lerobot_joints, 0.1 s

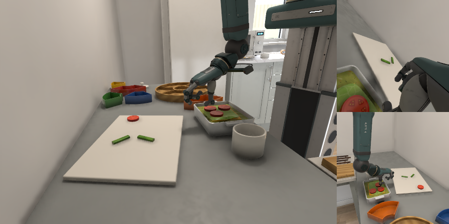R joints 1 65 125 -61 0, 520 5 69, 25 0 -97, 97 -2 25, 31, tips 16 15 108, 16 79 109, 6 44 74. Torso joints 865. Base. Camera 858 515 283, -39 -85 -36, -90 43 -4
{"j1.pos": 1.2, "j2.pos": 64.8, "j3.pos": 125.0, "j4.pos": -61.0, "j5.pos": 0.3, "grip.pos": 33, "thumb_x.pos": 15.8, "thumb_y.pos": 14.9, "thumb_z.pos": 107.6, "index_x.pos": 15.7, "index_y.pos": 79.0, "index_z.pos": 108.6, "middle_x.pos": 6.4, "middle_y.pos": 43.7, "middle_z.pos": 74.3, "t1.pos": 864.7, "forward.pos": 0.0, "left.pos": 0.0, "turn_left.pos": 0.0}

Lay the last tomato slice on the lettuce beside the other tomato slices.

{"j1.pos": 4.2, "j2.pos": 68.8, "j3.pos": 119.8, "j4.pos": -67.2, "j5.pos": 0.0, "grip.pos": 33, "thumb_x.pos": 15.8, "thumb_y.pos": 15.3, "thumb_z.pos": 107.5, "index_x.pos": 15.3, "index_y.pos": 78.9, "index_z.pos": 108.6, "middle_x.pos": 6.4, "middle_y.pos": 43.7, "middle_z.pos": 73.7, "t1.pos": 864.7, "forward.pos": 0.0, "left.pos": 0.0, "turn_left.pos": 0.0}
